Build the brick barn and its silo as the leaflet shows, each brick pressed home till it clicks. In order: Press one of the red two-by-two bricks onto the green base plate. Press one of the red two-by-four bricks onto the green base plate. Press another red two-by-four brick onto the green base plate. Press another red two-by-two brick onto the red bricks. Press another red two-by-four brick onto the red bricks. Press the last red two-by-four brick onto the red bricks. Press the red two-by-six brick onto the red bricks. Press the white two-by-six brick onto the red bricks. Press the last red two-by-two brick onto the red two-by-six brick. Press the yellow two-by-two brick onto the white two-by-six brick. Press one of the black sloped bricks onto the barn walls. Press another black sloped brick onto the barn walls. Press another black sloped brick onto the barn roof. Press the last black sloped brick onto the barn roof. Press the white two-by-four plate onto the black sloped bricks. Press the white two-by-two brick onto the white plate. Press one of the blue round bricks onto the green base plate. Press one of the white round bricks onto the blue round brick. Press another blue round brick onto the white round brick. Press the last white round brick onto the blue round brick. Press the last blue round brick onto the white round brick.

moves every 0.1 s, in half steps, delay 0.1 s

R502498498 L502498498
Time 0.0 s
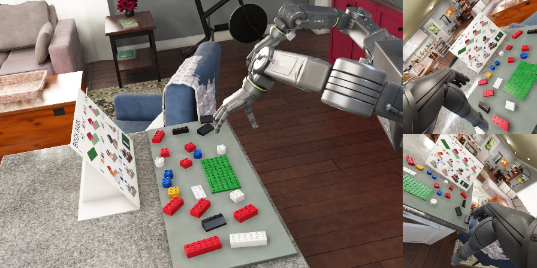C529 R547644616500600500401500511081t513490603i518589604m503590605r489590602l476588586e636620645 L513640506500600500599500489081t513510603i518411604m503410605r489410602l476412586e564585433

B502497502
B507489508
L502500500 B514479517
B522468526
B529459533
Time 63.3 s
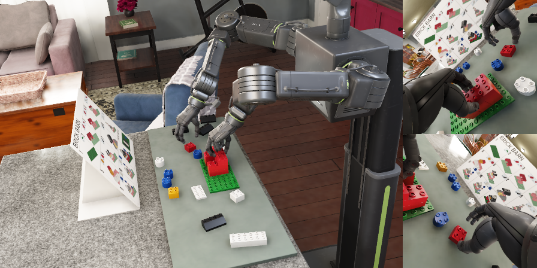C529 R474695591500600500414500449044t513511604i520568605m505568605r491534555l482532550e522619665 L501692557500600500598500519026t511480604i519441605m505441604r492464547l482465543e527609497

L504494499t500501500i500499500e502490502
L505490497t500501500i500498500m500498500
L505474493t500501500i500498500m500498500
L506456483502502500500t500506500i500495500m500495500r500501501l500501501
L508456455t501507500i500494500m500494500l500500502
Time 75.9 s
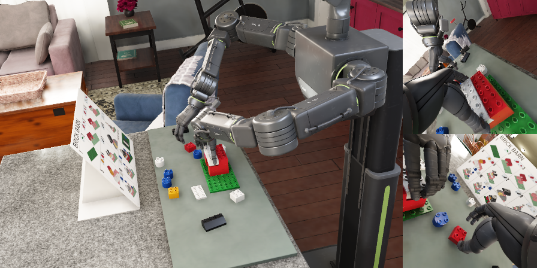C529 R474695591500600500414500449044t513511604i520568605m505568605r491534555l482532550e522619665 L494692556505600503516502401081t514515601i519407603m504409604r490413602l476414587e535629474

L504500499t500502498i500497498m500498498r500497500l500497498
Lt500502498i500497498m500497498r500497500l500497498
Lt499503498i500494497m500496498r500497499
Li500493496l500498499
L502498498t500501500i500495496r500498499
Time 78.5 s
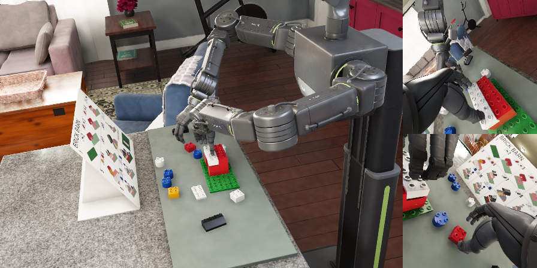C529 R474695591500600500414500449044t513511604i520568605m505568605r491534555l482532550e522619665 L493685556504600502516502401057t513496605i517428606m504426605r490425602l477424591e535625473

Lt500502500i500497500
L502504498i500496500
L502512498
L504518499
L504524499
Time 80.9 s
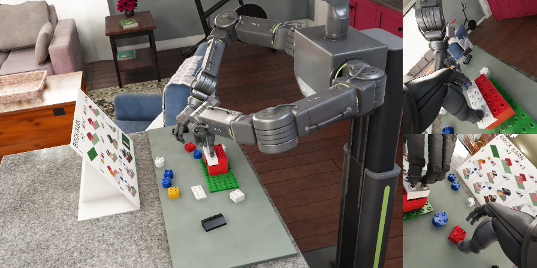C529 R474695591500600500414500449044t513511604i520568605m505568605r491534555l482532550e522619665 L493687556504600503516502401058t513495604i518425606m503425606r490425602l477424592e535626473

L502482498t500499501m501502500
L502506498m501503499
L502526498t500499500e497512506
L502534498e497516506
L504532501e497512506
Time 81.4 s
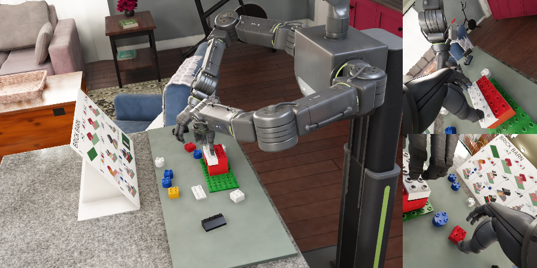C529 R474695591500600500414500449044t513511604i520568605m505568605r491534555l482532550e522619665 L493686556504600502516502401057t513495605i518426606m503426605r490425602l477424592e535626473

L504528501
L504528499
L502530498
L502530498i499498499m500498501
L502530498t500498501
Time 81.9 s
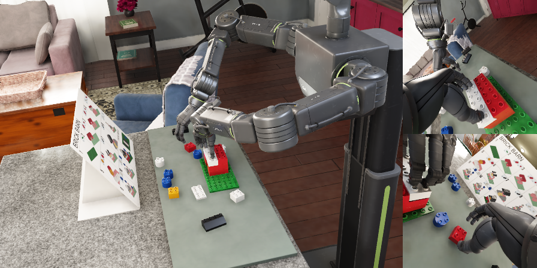C529 R475695591500600500414500449044t513511604i520568605m505568605r491534555l482532550e522619665 L493689556504600502516501401056t512496604i518428606m503428604r490425602l477424592e534626474

Li500497499m500497501
Li500496500
Lt500497501m500496501
Lm500495501
L503526496t500496501i500495500m500495502
L502512498m500495502
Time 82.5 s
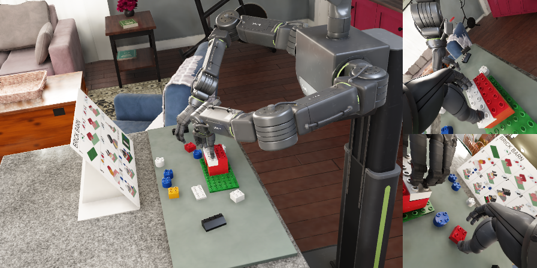C529 R475695591500600500414500449044t513511604i520568605m505568605r491534555l482532550e521619665 L493689556504600501516500401056t512496604i517428605m503428605r490425602l477424592e534626474

L502498498i500495500m500495501
L502494498t500497501m500495501
L504490501
L504490501
L506486501
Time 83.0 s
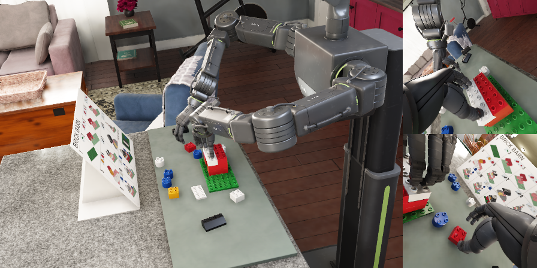C529 R474695591500600500414500449044t513511604i520568605m505568605r491534555l482532550e522619665 L493688556505600502516501401057t513493605i517423605m504424606r490425602l477424592e535626473

L504472501t500494499i500505500m500503499
L503462505t501485498i500511500m500506498r500504500l500504500
L499466518t500500499i500505500m500503499r500505500l500505500
L496484530t499500500i500506500m500506500r500509500l500509500
L496508528t499497500i500509500m500510500r500512500l500511500e484500526
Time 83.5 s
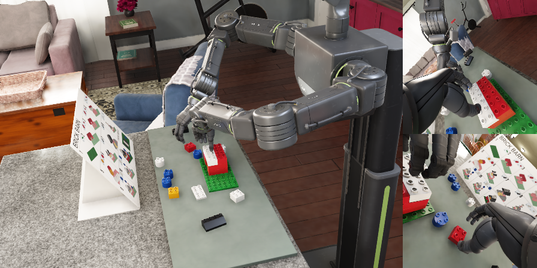C529 R474695591500600500414500449044t513511604i520568605m505568605r491534555l482532550e522619665 L493683557504600502516502401044t513486604i517431605m504427605r490430602l477429592e534624474

L500526516t500490500i500512500m500512500r500512500l500512500
L501534506t500490500i500512500m500512500r500512500l500511500
L502536500t500491500i500505500m500512500r500506500l500505500
L502534498t500498500i500505500m500505500r500505500l500504500
L504530499t500498500i500504500m500505500
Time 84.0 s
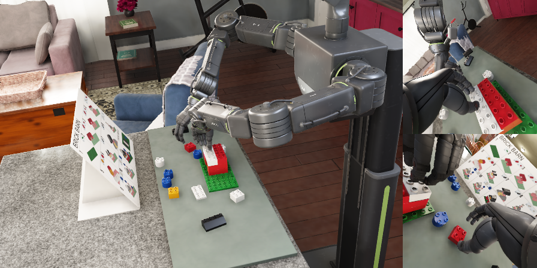C529 R474695591500600500414500449044t513511604i520568605m505568605r491534555l482532550e522619665 L492688560505600502516502401018t513475604i517444605m504445605r490446602l476444592e533626477

L504526499t501492498i500506499m500502500
L503528496t502479492i500511496m500505499
L503526494t503476490i500512495m500504500
Lt502482493i500508497m500502501r500505500l501505500
hold
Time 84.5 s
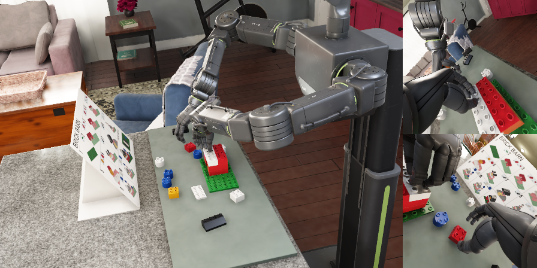C529 R475695591500600500414500449044t513511604i520568605m505568605r491534555l482532550e522619665 L492689561503600503516502401008t513471603i518449604m504452601r490448602l476446592e533627477

Lt501486495i499508498
Lt501488495i499507498m500498502l500501500
Lt501490496
R500502498 L503520496t501492497i500505499m500497503
R500518498 L503506496t501492498
R500536498 L503492496
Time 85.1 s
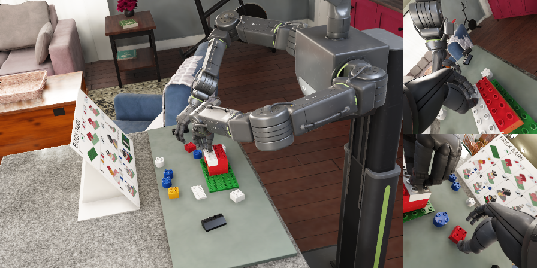C529 R475695591500600500414500449044t513511604i520568605m505568605r491534555l482532550e521619665 L492690561504600503516502401007t513471603i518449604m504453601r490453602l477451592e533628477

R500546498 L503486496t500495499i499503500m500495503r500497500l500497500
R502544498t500503500i500497500m500497500 L503484496t500502500i499498500m500493503r500494500l500494500
R504530499t500509500i500492500m500492500 L504484499t499508501i500496500m499491502r500492500l500492500
Rt500503500i500496500m500496500 L506484499r500493500l500493500
Rt501512498i500495499m500495499r500500499 L503472496t500506501
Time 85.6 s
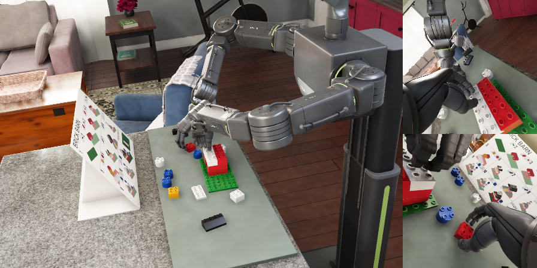C529 R474703591500600500414500449035t513516604i520563605m505563605r491534555l482532550e521623664 L492688560504600502516502401016t513474604i517446605m503445605r490446602l477444592e533626477

Rt500501500i500498500m500498500r501500500 L495462489
Rt500502500i500496500m500496500 L478470471500502502500i500499500e503488492
R502496498t500508499i499496500m500496499 L459490448497504506500t500503500i500497500m500497500r500497500l500497500
R503474496t502525492i499489497m499489496r500500498l500501498 L437510420497506508500t500509500i500491500m500492500r500492500l500492500
R507450493t504538483i498483494m499483493l501500498e502470500 L419524402497506508500t500512500i500489500m500489500r500489500l500491500
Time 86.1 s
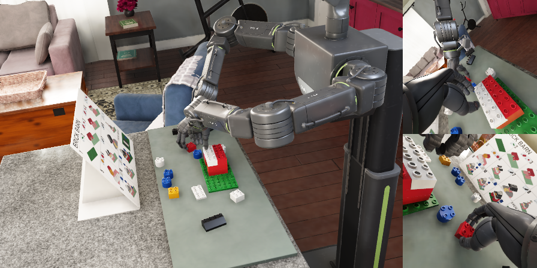C529 R474702591500600500414500449027t513520604i520560605m505560605r492534555l482533549e521623664 L487684554502600501515501401028t513480604i518441605m503440605r490440603l477438592e534625475

R519428478500506500500t504537482i498481494m499483493r500500497l501500498 L409532388497508506500l500492500
R534420460500512500500t505538481i498479493m500480492l501500498 L406536382497508504500
R556416433500522500500t504536482r500500498l500500498 L407536384498508502500
R573420409500530500500t504534485i498481494m499482493r499500498l500500498e459466436 L414536393500506502500
R588438393502536500500t503530488i498484495m498484494r499500498l500500498e441472403 L433536414500506502500
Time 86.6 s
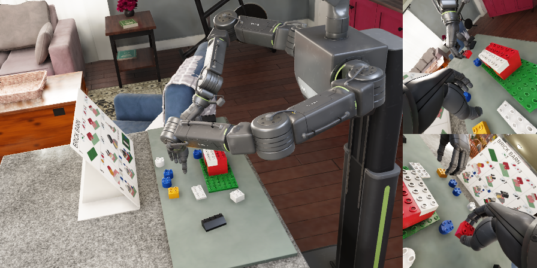C529 R481688582500600500410500457025t513522604i520559605m507560605r492534551l483533546e519617661 L468690533501600500509500400045t513490604i518432605m503432605r490432602l477430592e533634477

R593458386502538500500t503526490i498486496m498486495r500500498e432476377 L454534437
R592478390500536500500t503523492i498488497m499488496r500501498l500501498e438466356 L475526462
R587490397500534500500t503521493i498489497m499489496r500501498e448450341
R568496421500528500500t502520494e468440358
R551498443500520500500i499489498m500490497r500501499l500501499e484448387
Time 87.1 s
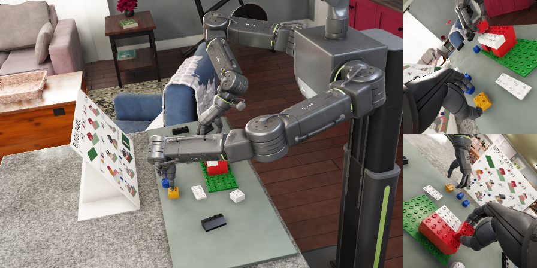C529 R496683563500600500403500478026t513521604i519560605m505560605r492535548l482534544e509611641 L462695524500600501508501400045t513490604i518432605m503432605r490432602l477430592e531637482

R529506468500512500500e495462424
R516512486t502522493m500490497r500501499e498476455
R507512497e502482472
R502510500e503486482
Re501490490
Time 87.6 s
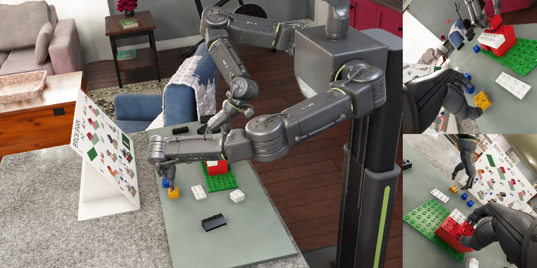C529 R501684557500600500401500485026t513521604i519560605m505559605r492536547l482535543e507604625 L462695524500600500508500400045t513490604i518432605m503432605r490432602l477430592e531637482

R502502500
hold
hold
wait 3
R501500504 L502498502
hold
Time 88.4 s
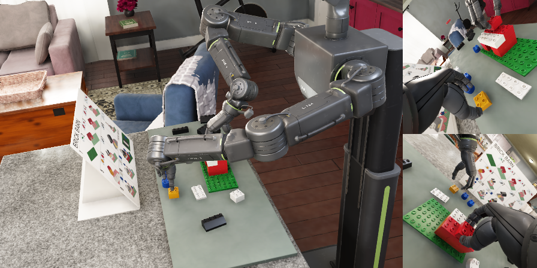C529 R501685557500600500401500484026t513521604i519560605m505559605r492536547l482535543e507602624 L462695524500600500508500400045t513490604i518432605m503432605r490432602l477430592e531637482

hold
hold
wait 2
Rt501522493i499489497 Li500498500
Lt500505501i500493501m501497501r500505498l500501500
Lt500512501i501489501m501490501r500520490l502514498
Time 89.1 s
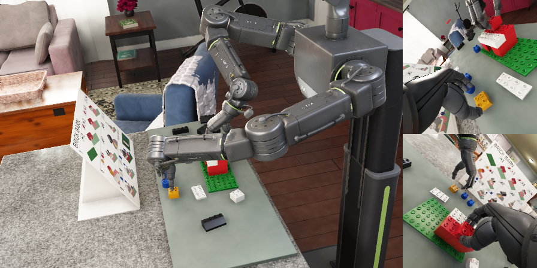C529 R501685558500600500401500484026t513521604i519560605m505560605r492536547l482535543e507602624 L462695525500600500508500400046t513490604i518431605m503432605r490432602l477430592e531637483

Lt500517500i502483500m502483501r502533471l505532486
Lt500515498i502486498m502483499r502527459l505534468
Li501491498l503520464
hold
Lm500498500l500500491
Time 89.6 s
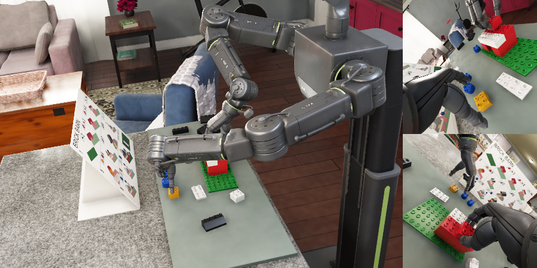C529 R501685558500600500401500484026t513521604i519559605m505560605r492536547l482535543e507602624 L462695525500600500508500400081t512509604i520412604m505412605r491467560l482468558e531637483

Lr500500498l501500498
Lr500500498l501500498
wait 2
Lr500500499l500500499
Ll500500499
Lr500499499l500500499
Ll500500499
R502500500 Lt500491501i500509501m500505500
R500504500 Lt500485501i500514501m500511500
R498506498 Lt500485501i500514501m500512500
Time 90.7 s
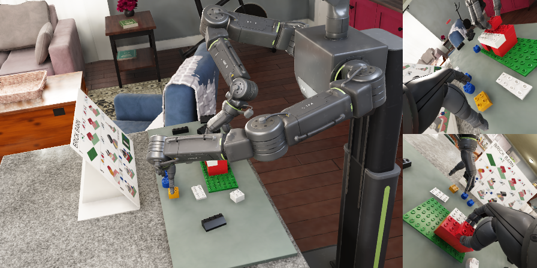C529 R501685558500600500401500484026t513521604i519559605m505560605r492536547l482535543e507602624 L462695525500600500508500400078t513505604i520417605m505413605r492466555l482467550e531637483

R498506498500502502500 Lt500488500i500512500m500512500
R500504498500500502500 Lt500494500i500505500m500512500
R502502498500492500500 Lt500496500i500504500m500505500
R504502501500492500500 Li500502500m500504500
R506502503498504500500e501496494 Lt500494500i500503500m500501500
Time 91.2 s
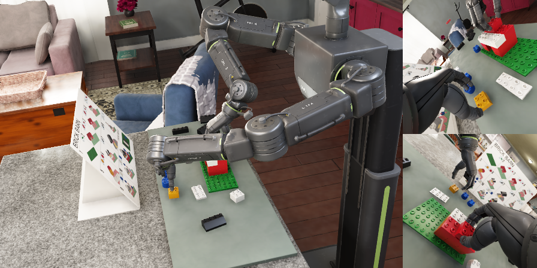C529 R500686557500600500401500483026t513521604i519560605m505560605r492536547l482535543e507603624 L462695525500600500508500400048t513491605i520430605m505430605r492466555l482467550e531637483

R505500505498510500500e504484484 Lt500499500i500501500
R501500504500498500500t502523492i499488497m499489496e508474487 Lm500501500
R498500502
R498500500500502500500
R500502498500510500500
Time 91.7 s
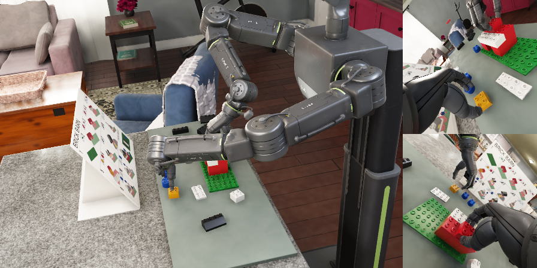C529 R500686558500600500402500483026t513521604i520559605m505559605r492536547l482535543e508600622 L462695524500600500508500400045t513489605i520432605m505431605r492466555l482467550e531637483

R502504498500502500500
R504506501500494500500t504532487i499483495m500484494
R504512501500494500500t505537483i498481494m500482493
R504516503500498500500t505538482i498479493m499480492
R502520500
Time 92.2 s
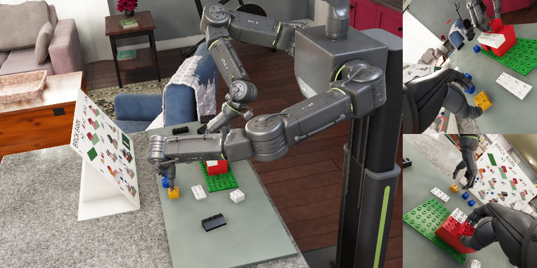C529 R500687557500600499401500483025t513521604i520559605m506559605r492536547l482535543e507601622 L462695525500600500508500400045t513489605i520432605m505431605r492466555l482467550e531637483

R502518500t504536483i498480493
Rt504535484i497481494m501482493
Rt504534485i497482494
Rt504533486i498482495m500483494
hold
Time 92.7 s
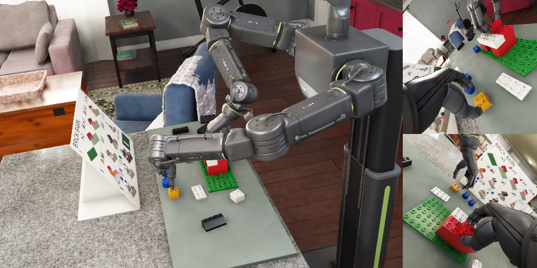C529 R500687557499600499401499484025t512521604i519559605m506559605r492536547l482535543e507601622 L462695525500600500508500400045t513489605i520432605m505431605r492466555l482467550e531637483

Rt504532487i499483495
hold
Rm500484494
Rt504531487
L500500500
hold
hold
L500500498
hold
Rt504533487m499484494
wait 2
R504508501 L502516500
R504502501t503527491i498486497m500487496 L502534498
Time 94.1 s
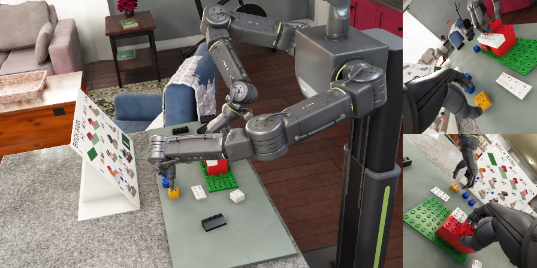C529 R500687557499600499401499484025t512521604i520559605m505559604r492536547l482535543e507601622 L462695525500600500508500400045t513489605i520432605m505431605r492466555l482467550e531638483

R504500501t501511498i499495499m500495499 L502546498
R504500501t500499500i500501500m499500500 L502546500t500498500i500502500m500502500
R504498501t500499500m500501500 L504532501t500493500i500508500m500508500
R504494501500500500500t500499500i500502500m500502500 Lt500489500i500512500m500512500
R501478506t500499500i500502500m500502500e507480507 L504506501t501491499i500504499m500504499l500500499
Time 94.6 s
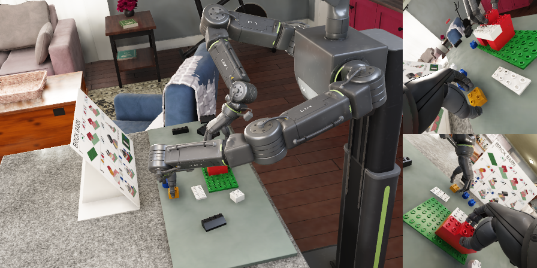C529 R500687557500600499401500484030t512518604i520561605m504561605r492536547l482535543e507601622 L461703524500600500508500400036t513485605i520437606m505436605r492466555l482467550e531642485

R494460513t500495500i500505500m500505500r500500501l500500501 Lt500500499i500501500m500501500l501500500
R479458537500502500500t500493500i500506500m500507500r500500503l500500502 Lt501490498i499507499m500506499l500500499
R460468565t500497500i500502500m501502500r500499503l500499502 L504496503t502475492i498516496m499515495r500500498l500500498
R446488597500504500500t500494500i500505500m501505500r500498505l501498505 L509476507t504462483i498522492m499520491e497482492
R438506623500504500500t500490500i500510500m500510500r500499504l500499503e530540644 L518452519t504462482i498520493r500500498l501500498
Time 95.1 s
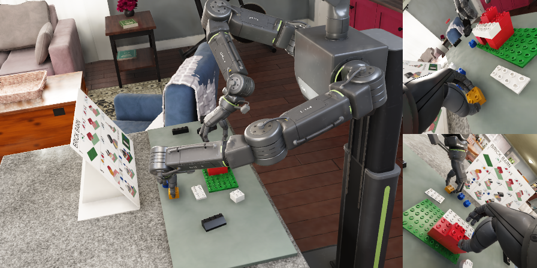C529 R496681563500600499401500484041t512513604i520566605m505566605r492535550l482534545e511596633 L462703524500600500508500400026t513481604i519442605m505442605r492466554l482467549e531641485

R440518639500506500500t500485500i500515500m500515500r500500504l500500503e543568668 L540432544500498500500t504463483m500518492r500500498l501499498
R448524650t501486500i500513500m500514500r500500502l500500501e560598674 L565424570500496500500t504466485i497518494m500516493r500500498
R460526656502506500500i500508500m500508500r500500502l500500501e581604669 L592420596500492498500t503470488i498516495m499514495r500500498l500500498
R471526660502506502500l500500501e603598660 L607418612500492498500t502475492i499513496m499512496r500500498l500500498
R485526662502506502500t500499500e621590644 L614426619500490498500t502479494i499511497m499510497r500500498
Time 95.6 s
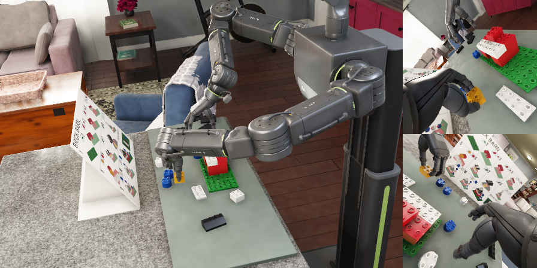C529 R485685590501600499401501487076t513495605i520584605m505584605r492534555l482533549e523612666 L471690535499600499510499401026t512480604i520442605m505442605r492466551l482467546e534630475

R497526665502506502500l501500501 L613436617502492498500t502483495i499510497m500509497r500500498l500499498
R511526667502506500500 L593456596502492498500t502485496i499508498m500507498r500499498
R523526667502506500500 L571472571t501486497r500499498
R536526663502506500500 L544494543t501483496i499509498l500499499
R543526655502506500500 L525514520t502478493i499511497m499510496r500499499
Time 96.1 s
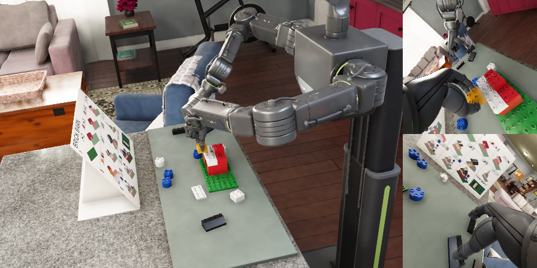C529 R485689619500600500400500491077t513495605i520584606m505584605r492534556l482533550e545623684 L487681554500600499515499401027t513481604i520442605m505442605r492465548l482466544e534622474

R543526627 L515524508t502475492i499512497m499511496
R535524594500504500500 L512524502t502474492i498513497m500512496
R524518556 L510518499t503473491i498514496m500513495r499499499
L506512499t503474491
Lt503477493i499512497m499511496
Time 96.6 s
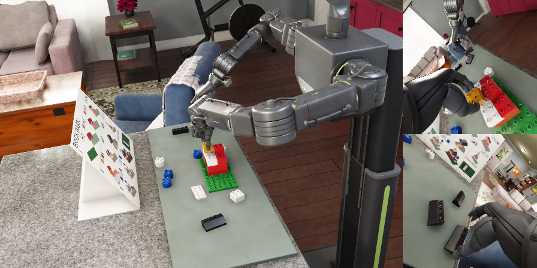C529 R492694643500600500400500494077t513495605i520584606m505584605r492534556l482533550e570628692 L491684557500600500516500401026t512481604i520442605m506442605r492464547l482465543e534623474

Lt502479494i499511497m499510497
R502498500 Lt502480494
Lt502482495i498510497m500509497
Lt502483496i498509498m500508498
Lt502484496
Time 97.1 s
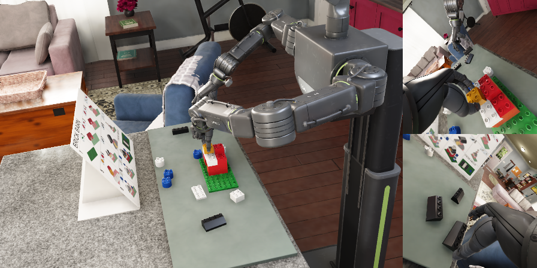C529 R492695645500600500400500494077t513495605i520584606m505584605r492534556l482533550e571628692 L491685557500600500516500401027t513481604i520442605m505442605r491464547l482465543e534623474

Li499508498
hold
R503498496 Lt501482496i499509498
R503498494 L505498497t501481495i499510497m499509496
hold
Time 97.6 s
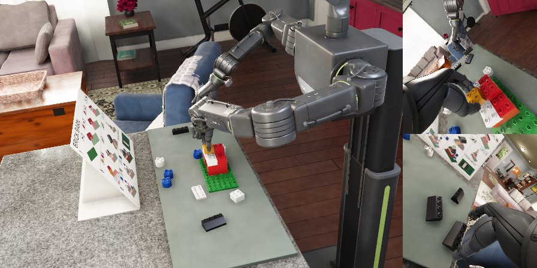C529 R492695644500600500400500494077t513495605i520584606m505584605r492534556l482533550e571628692 L491685557500600500516500401027t513481605i520442606m505442606r491464547l482465543e534623474

Lm500509497
Lt502479494i499510497m500509497
Lt502478493i499511497
Lm500510496
hold
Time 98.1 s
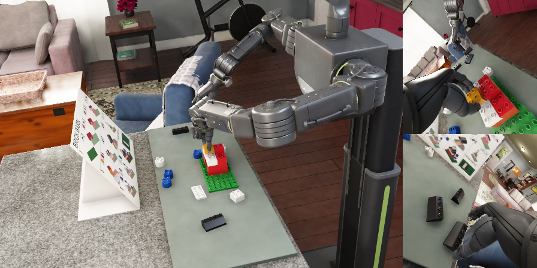C529 R492695644500600500400500494077t513495605i520584606m505584605r492534556l482533550e571628692 L491685556500600500516500401026t513481604i520442605m505442605r491464547l482465543e534623474

L504502499
L506506501
L508508501500502500500
L508506501500504500500
L506504499500502500500
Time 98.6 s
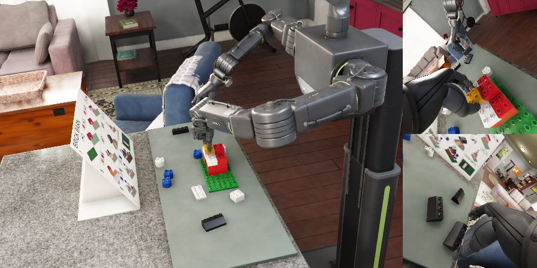C529 R492695644500600500400500494077t513495605i520584606m505584605r492534556l482533550e571628692 L492686557500600500515500401026t513481604i520442605m506442605r491464547l482465543e534624474

L505502497500494500500
hold
L504500501500502502500
L502500502500506502500
L502500500500500500500
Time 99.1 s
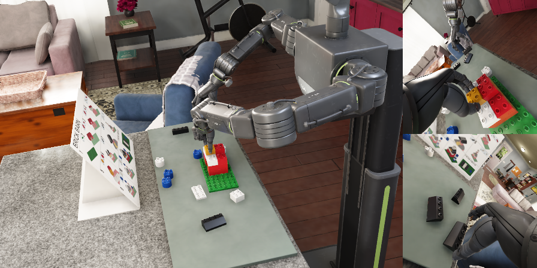C529 R492695644500600500400500494077t513495605i520584606m505584605r492534556l482533550e571628692 L492686557500600500515500401026t513481604i520442605m506442605r491464547l482465543e534624474

L503502496500494500500
L505502497500500500500
L502506498500504500500t503470489i498515495m499514494
L502510498500504500500t504464485i498519494m499517493e497504504
L502516498t504463484m499518492
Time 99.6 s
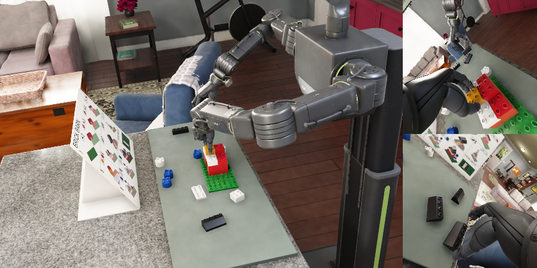C529 R492695644500600500400500494077t513495605i520584606m505584605r492534556l482533550e571628692 L492686557500600500515500401026t513481604i520443605m506442605r491464547l482465543e534624474

L502520498m498517493
L502520498t503466486i497518494
R500498498 Lt503468487i497517494m499515494
Lt503470489i497515495m500514495
Lt503471490i498515496m500513496
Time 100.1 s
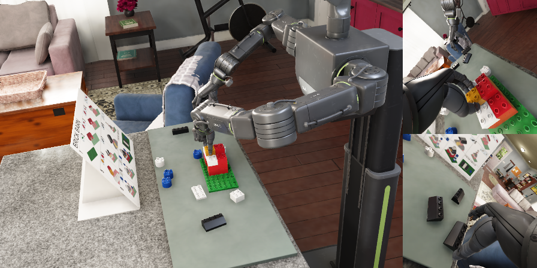C529 R493695644500600500400500494077t513495605i520584606m505584605r492534556l482533550e571629692 L492688557500600500515500401026t513481604i520443605m505443605r491464547l482465543e534625475

L500514498t503472490i498514496
hold
Lt503473491
R500508498 L500510498500498500500t503472491
R500530500 L500504498
R498546500 L500500498t501483496i499508498m500508498
R500550500 L500498498t500498500i500501500m500501500
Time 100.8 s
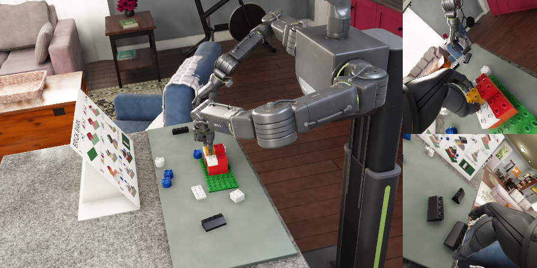C529 R492697644500600500400500494077t513495605i520584606m505584605r492534556l482533550e569629692 L492687557500600500515500401026t513481604i519443605m505443605r491464547l482465543e534625475

R500540498 L500498498t500501500i500499500m500499500
R503528496 L502496498t500501500i500498500m500498500
R504516499t500505500i500496500m500495500 L505486497500502500500t500501500i500498500m500498500
R504508499t500511500i500490500m500489500 L505470493t500502500i500497500m500498500
Rt500509500m500493500 L511458481500510500500t500506500i500493500m500493500r500500501l500500501
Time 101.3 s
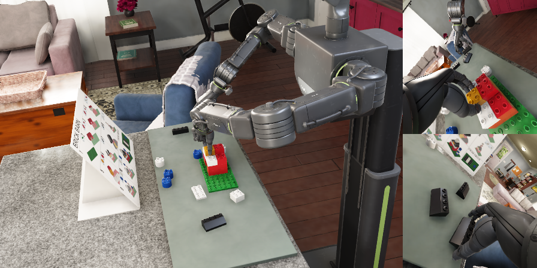C529 R492704644500600500400500494074t513496605i520583606m505583605r492534556l482533550e567629692 L492687557500600500516500401031t513484605i520440605m505440605r491464547l482465543e534624474

Rt500509500i500496500m500496500r500500499 L522458461500520500500t500505500r500502505l500501503
Rt501525498i499490500m500489498r500500497l500500498 L536468434500534500500t500502500i500497500m500496500r500501504l501503504e531502454
Rt503541492i498481499m500480496 L550480406502550500500t500505500i500494500m500493500r501502504l501502504e543512437
R503488494500498500500t503542491i498479499m500479496l500500498 L558498387502560500500t500511500i500489500m500489500r501502503l500500503e550520434
R502468486500492500500t503541490i499477498m500477496r500500498l500500498 L561518381500564498500t500515500i500484500m500484500r500501503l500500502
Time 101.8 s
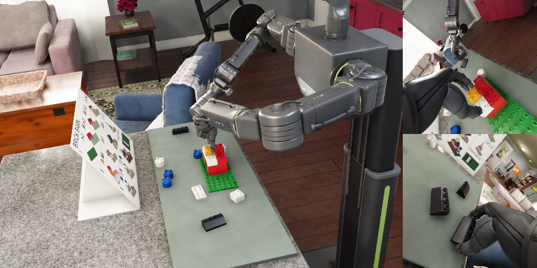C529 R492704644500600500400500494058t513505605i520576606m505576605r492534553l482533548e566628692 L496680549500600499501499400044t512489605i520433605m505432605r491466551l482467547e538623468

R502452472500482502500t502539490i499478498m499478496r500500498 L556534393500558498500t500512500i500488500
R503446448500466502500t502538491i499480498m499480496r500500498l500500498 L544548417500544498500l500500501
R505452424500450500500t502537491r500500498 L530546444500530498500r500499501l500500501
R504468400500434500500t502533494i499483499m500482497r500500498l500501498 L519534468
R504484385500424500500t502529496i499486500m500485498r500500498
